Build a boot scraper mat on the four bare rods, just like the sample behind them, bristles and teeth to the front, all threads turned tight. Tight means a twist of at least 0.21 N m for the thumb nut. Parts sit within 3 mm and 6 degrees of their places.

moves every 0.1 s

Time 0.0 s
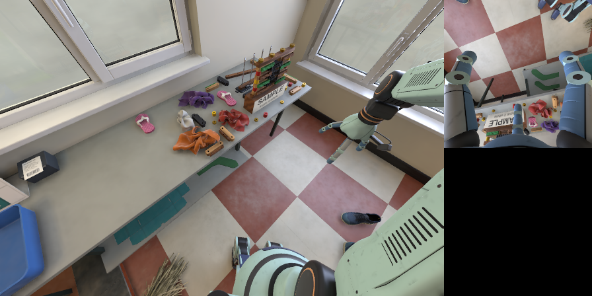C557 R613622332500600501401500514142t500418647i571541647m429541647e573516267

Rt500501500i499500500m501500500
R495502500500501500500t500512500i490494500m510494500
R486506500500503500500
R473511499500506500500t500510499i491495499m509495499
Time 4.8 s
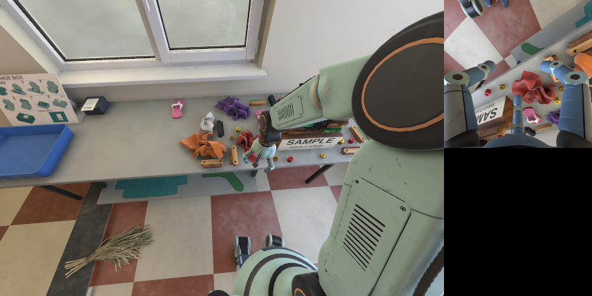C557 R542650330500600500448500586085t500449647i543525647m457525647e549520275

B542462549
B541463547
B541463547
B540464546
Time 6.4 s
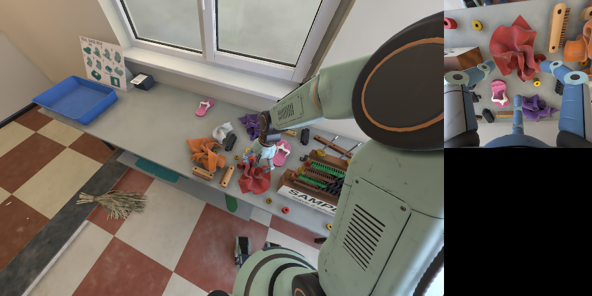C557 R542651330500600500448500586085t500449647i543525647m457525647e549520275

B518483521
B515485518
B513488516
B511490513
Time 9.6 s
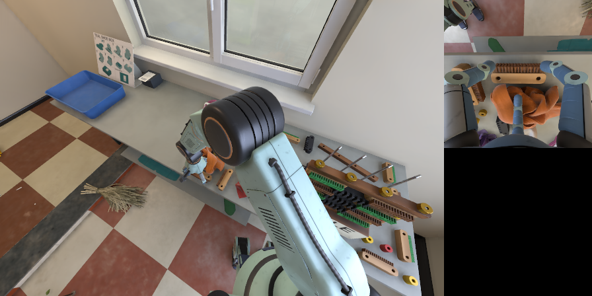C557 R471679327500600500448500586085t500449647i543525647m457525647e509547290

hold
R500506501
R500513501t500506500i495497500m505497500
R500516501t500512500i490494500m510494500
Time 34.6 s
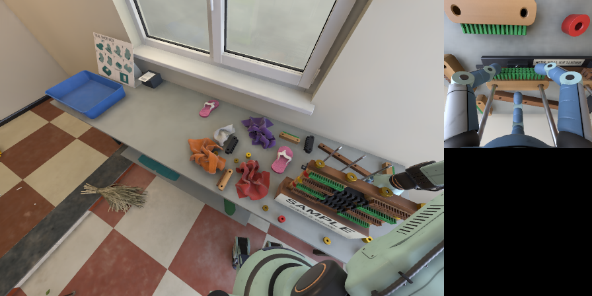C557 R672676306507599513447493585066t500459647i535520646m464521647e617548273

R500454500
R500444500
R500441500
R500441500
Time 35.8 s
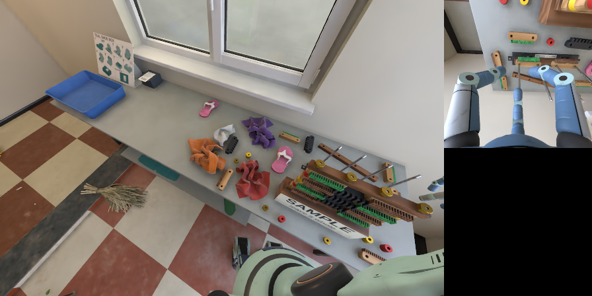C557 R676627281506599511443494582045t500469646i526515646m473515646e599521253

R506531450497495501500t500499500i501500500m500500501
R505535451496495501500t500500501
R505536451496494501500t500500501i501501501
R505537453496494501500
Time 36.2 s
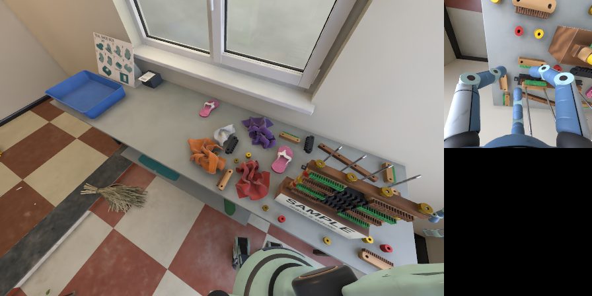C557 R678643259503600507436497577045t500469647i527515646m473515647e608524247

R505537455496494501500
R505538455497494501500m500500499
R506539454497495501500
R505539454497496501500
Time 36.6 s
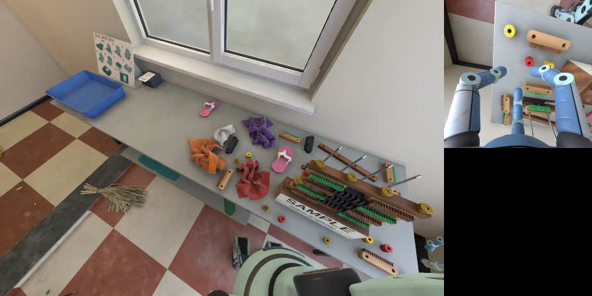C557 R680660238501600503430498571045t500469647i527516647m474515646e619532240

R505539457497496501500
R504538465498497500500
R502536475499498500500
R501527486
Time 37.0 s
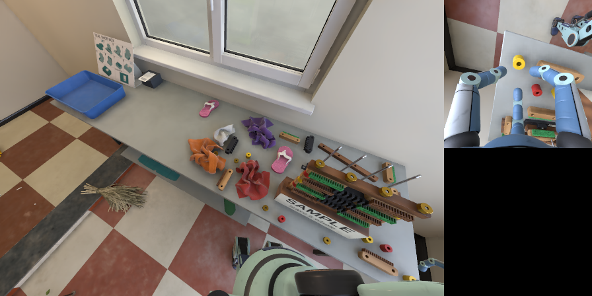C557 R682676224499600501427499568045t500469647i527516647m473515646e629543233

R501516493
R500508497499500499500
hold
hold
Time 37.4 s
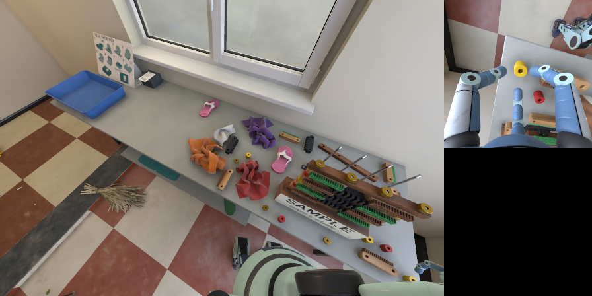C557 R682679223500600500427500568045t500469647i527516647m473515646e632546232

hold
R498503500
R496507500500501500500
R496512500
R497514500
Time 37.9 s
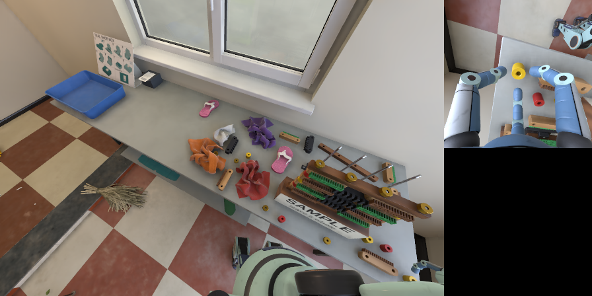C557 R681682223500600500427500569045t500469647i527516647m473515646e633547232

R499513500
R500511500t500507500i495497500m505498500
R500507500t500513500i490494500m510494500
R500504500t500513500i490494500
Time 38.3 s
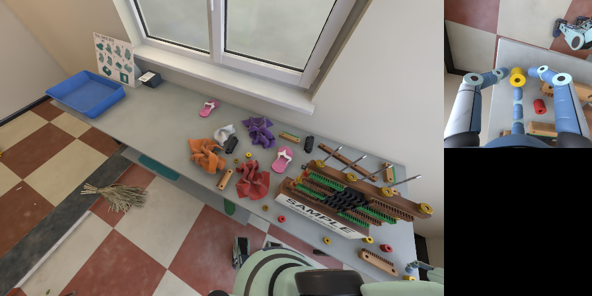C557 R680687223500600500427500569040t500473647i525515647m475514646e634551232

Rt500506500i491494500m509495500
Rt500504500i495497500m504498500
Rt500504498i496497498m503498498
Rt500508496i492496495m507496496
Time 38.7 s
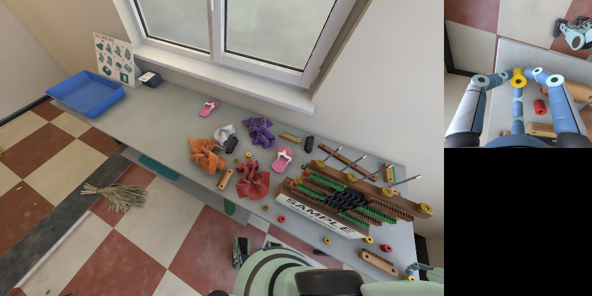C557 R680687223500600500427500569024t500482647i518510648m482510647e635551232

Ri491495495m508495496
Rm508495496
hold
hold
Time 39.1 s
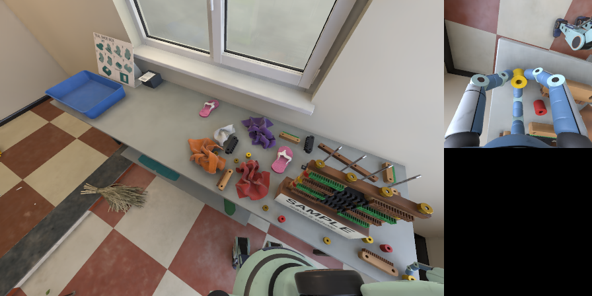C557 R680687223500600500427500569023t500482647i518511647m482510646e635551232

R500491503
R501480508
R501468519
R502460529500502500500
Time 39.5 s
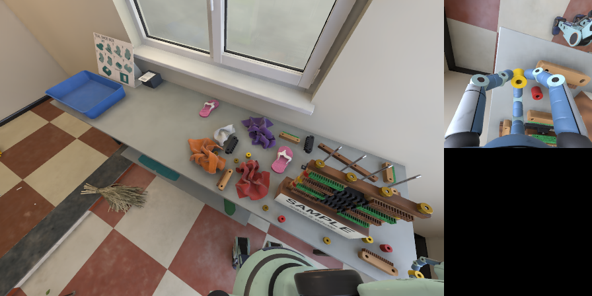C557 R681679227500600500427500569023t500482647i518511647m482510646e631545235

R503459538500503500500
R503460544500504500500
R503462546500504501500
R503462547501505501500
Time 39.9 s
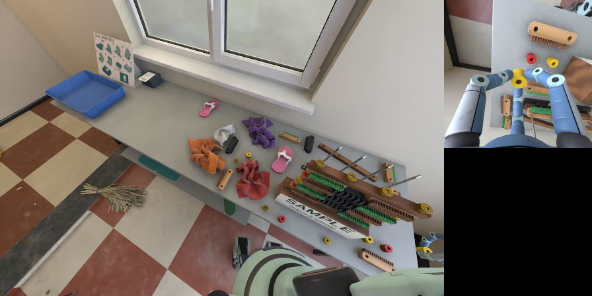C557 R682659248500600500432500573023t500482647i518511647m482510646e621536244

R503462547501505501500
R503462547501506500500
R503462546501506500500
R503462546501505501500
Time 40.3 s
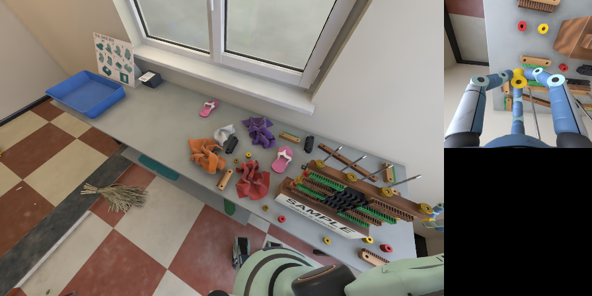C557 R683642269500600501439500579023t500482647i518511647m482510646e614531251

R503463546500505501500
R503462547500505500500
R503462547501505500500
R502464546501504500500
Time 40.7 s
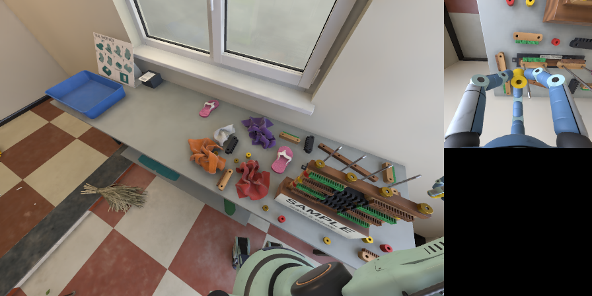C557 R684625290500600501445499583023t500482647i518511647m482510646e609530258

R502469542501503501500
R501474536501503501500
R501483524
R500490514
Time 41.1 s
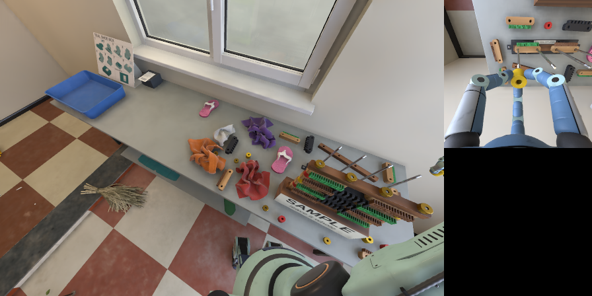C557 R684615303499600501447499585023t500482647i518511647m482510646e609533263

R500495506
hold
hold
R501510500
